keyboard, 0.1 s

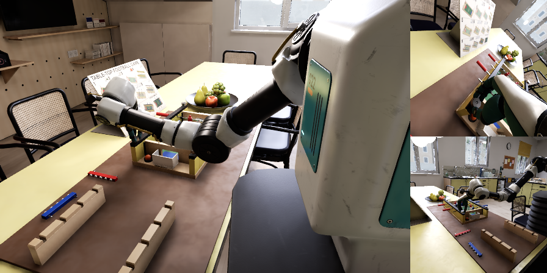R -245 418 836, 0 100 0, 10 0 100, 17, tips 12 31 124, 23 63 125, 6 63 124, -10 40 61, -21 40 55. Base. Camera 1286, 0 45 90, 100 0 0

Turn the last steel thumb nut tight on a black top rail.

> e5 x15 thumb 1 4 -1 index 0 -1 0 middle 0 -2 0 little 0 0 -1
